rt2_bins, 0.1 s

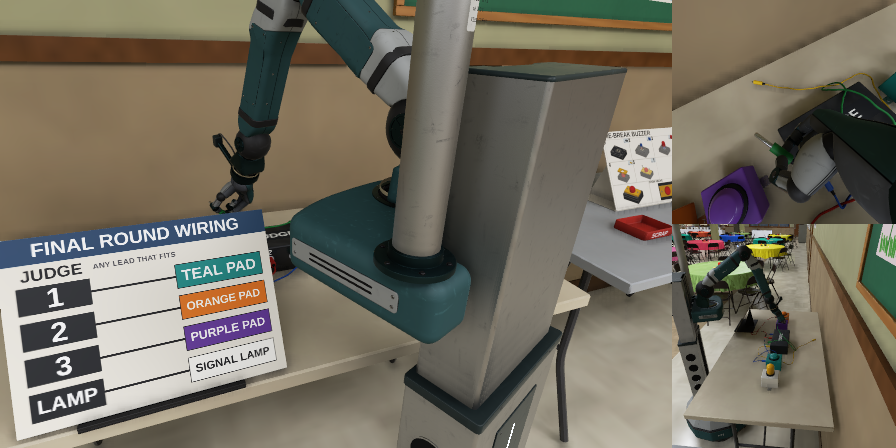R 604 44 151, 37 61 -70, 24 -79 -56, 1, tips 18 36 105, 18 57 108, 6 45 63. Base. Camera -287 526 583, 64 -65 -41, -70 -71 4

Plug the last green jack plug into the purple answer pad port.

0 115 142 126 131 138 122 255 128 128 128 128 128 128 128 128 128 128 128 128
